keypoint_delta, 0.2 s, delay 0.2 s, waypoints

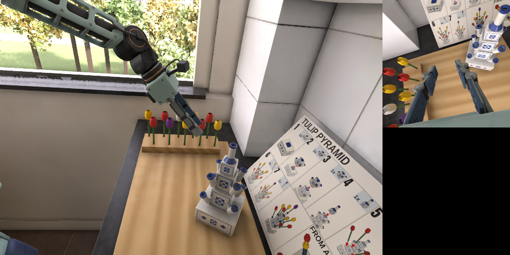R 37 317 557, 64 77 1, 1 1 -100, 46. Base. Camera 1468, 4 51 86, 100 -8 0

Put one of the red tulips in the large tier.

R500556588474489558526487570 B500500500
